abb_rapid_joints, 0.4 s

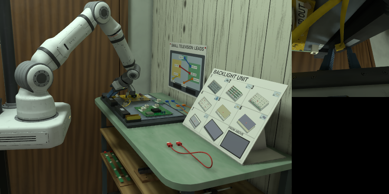R joints -39 45 101 -123 -59 40, 367 454 58, -53 49 -69, -68 -73 0, 30. Torso joints 524. Base. Camera 330 -1092 426, 15 96 -24, 99 -15 2
MoveAbsJ [-39.1,45.0,101.3,-123.4,-58.7,40.0], vmax, fine, tool0;
g_MoveTo 29.8;
Set_torso [523.7];
Set_base [0.0,0.0,0.0];

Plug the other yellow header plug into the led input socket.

MoveAbsJ [-37.6,39.0,111.5,-111.2,-47.1,25.2], vmax, fine, tool0;
